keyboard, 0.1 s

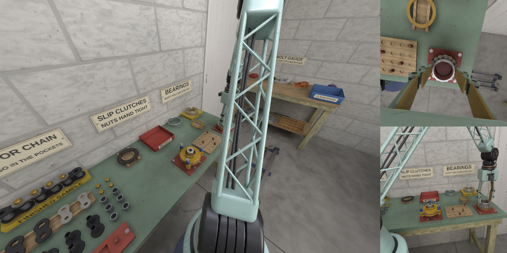R 282 579 843, 0 100 0, 65 0 76, 78. Base. Camera 670, 0 61 79, 100 0 0

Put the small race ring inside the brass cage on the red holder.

> f3 x9
